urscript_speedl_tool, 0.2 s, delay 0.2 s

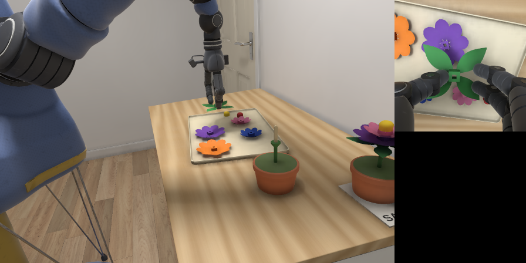R 38 286 942, -1 100 1, -16 -1 99, 37, tips 0 -29 177, 15 29 178, -15 30 178. Camera 400, -4 39 92, 99 11 0

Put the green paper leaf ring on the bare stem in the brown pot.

speedl(in_tool([-0.049, -0.196, -0.103, -0.06, 0.01, -0.03]), a=5)
rq_move(219)
set_thumb([0.000, 0.000, 0.000])
set_index([0.000, 0.000, 0.000])
set_middle([0.000, 0.000, 0.000])
